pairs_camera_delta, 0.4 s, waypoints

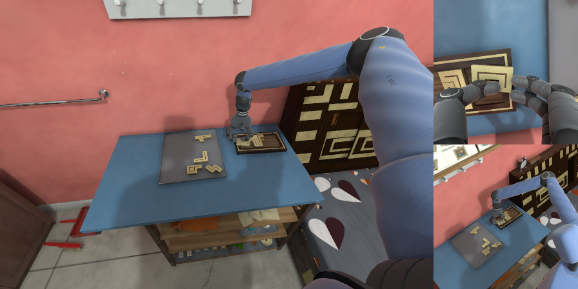R 128 -27 1026, -1 73 68, -100 -7 7, 17, tips 0 -21 159, 15 19 160, -15 19 160. Base. Camera 733, 0 -73 -68

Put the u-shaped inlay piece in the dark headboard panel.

position x=+21 y=+2 z=+1 rotation rx=-0.1 ry=-7.2 rz=-6.9 grip=-15 thumb thumb_x=+0 thumb_y=+4 thumb_z=-3 index index_x=+0 index_y=-4 index_z=-2 middle middle_x=+0 middle_y=-4 middle_z=-2 | base forward=+0 left=+0 turn_left=+0.0
